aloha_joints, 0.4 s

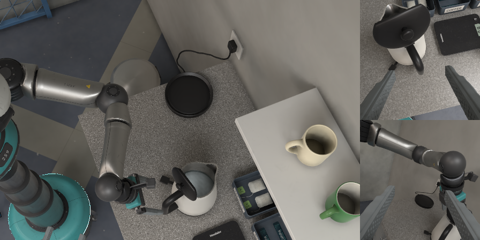R joints 33 47 -4 100 -43 88 -67, 353 -138 1356, -12 99 -8, 97 13 22, 80. L joints 82 20 -77 93 -128 107 102, 507 72 1199, 43 28 -86, 60 -80 4, 80. Torso joints 441. Camera 671 -238 2689, -12 35 -93, 92 38 3
[1.434, 0.342, -1.348, 1.626, -2.232, 1.866, 1.783, 1.00, 0.580, 0.822, -0.077, 1.739, -0.758, 1.541, -1.162, 1.00, 0.441]

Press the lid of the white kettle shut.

[1.543, 0.289, -1.539, 1.567, -2.255, 1.885, 1.922, 1.00, 0.580, 0.822, -0.077, 1.739, -0.758, 1.542, -1.163, 1.00, 0.440]
